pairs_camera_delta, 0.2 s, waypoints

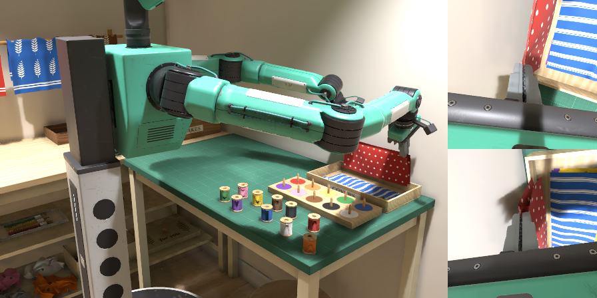R 576 9 1380, 26 74 63, -71 59 -40, 2. L 448 -40 1538, 44 80 40, -71 59 -39, 2. Base. Camera 1395, -2 -95 -31

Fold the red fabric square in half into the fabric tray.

R: position x=+2 y=+11 z=+6 rotation rx=-0.3 ry=+0.0 rz=+0.2 grip=-2 | L: position x=+2 y=+10 z=+5 rotation rx=+0.0 ry=-0.1 rz=+0.5 grip=-1 | base forward=+0 left=+0 turn_left=+0.0
